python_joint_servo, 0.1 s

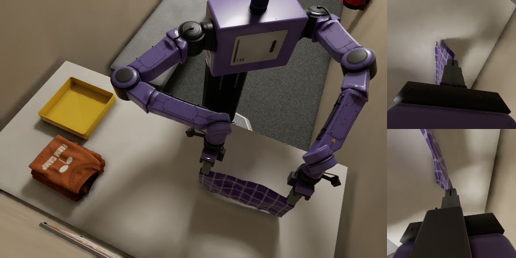R joints 83 65 93 121 -81 -107 33, 497 -278 194, 31 -20 -93, 78 -50 37, 2. L joints 105 3 57 58 -47 -61 -58, 663 -15 193, 30 -20 -93, 79 -50 36, 2. Torso joints 776. Base. Camera 812 -414 1093, -47 12 -87, 21 98 2
right.servo_j([1.453, 1.132, 1.628, 2.104, -1.417, -1.873, 0.574])
right.gripper.move(0.002)
left.servo_j([1.839, 0.058, 0.991, 1.013, -0.829, -1.067, -1.018])
left.gripper.move(0.002)
torso.move(0.776)
base.move(0.000, 0.000, 0.000)

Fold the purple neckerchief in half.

right.servo_j([1.453, 1.128, 1.624, 2.101, -1.425, -1.873, 0.584])
right.gripper.move(0.000)
left.servo_j([1.832, 0.057, 0.992, 1.009, -0.842, -1.041, -1.034])
left.gripper.move(0.000)
